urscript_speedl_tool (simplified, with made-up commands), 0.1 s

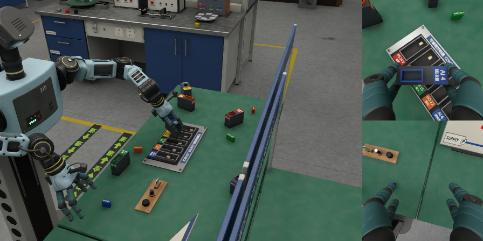R -309 781 765, 40 92 -4, -11 0 -99, 102, tips 19 -60 131, 19 59 131, -19 59 131, -19 -59 131. L -44 834 1292, 40 88 26, 52 1 -85, 83, tips 19 49 131, 19 -50 132, -19 -50 132, -19 49 132. Base. Camera 939, 0 54 84, 100 1 0

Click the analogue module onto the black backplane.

right: speedl(in_tool([0.000, 0.000, 0.000, 0.00, 0.00, 0.00]), a=5)
right: rq_move(21)
right: set_thumb([0.000, 0.000, 0.000])
right: set_index([0.000, 0.000, 0.000])
right: set_middle([0.000, 0.000, 0.000])
right: set_ring([0.000, 0.000, 0.000])
left: speedl(in_tool([-0.070, 0.078, -0.030, 0.25, 0.00, -0.46]), a=5)
left: rq_move(100)
left: set_thumb([0.000, 0.000, 0.000])
left: set_index([0.000, 0.000, 0.000])
left: set_middle([0.000, 0.000, 0.000])
left: set_ring([0.000, 0.000, 0.000])
set_base([0.000, 0.000, 0.00])
